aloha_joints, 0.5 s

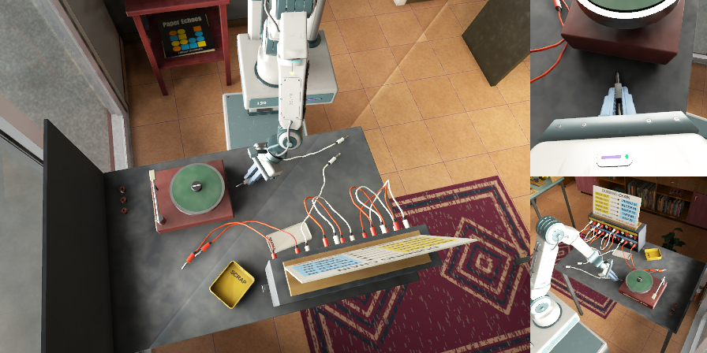R joints 10 26 7 131 -83 34 138, 484 -144 15, 23 -53 -82, -92 -39 -1, 10. Torso joints 393. Camera 882 -194 1020, -37 9 -93, 12 99 5
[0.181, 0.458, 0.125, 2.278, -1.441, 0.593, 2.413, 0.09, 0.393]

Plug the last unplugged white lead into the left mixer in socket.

[0.235, 0.368, 0.135, 2.268, -1.476, 0.467, 2.160, 0.00, 0.392]
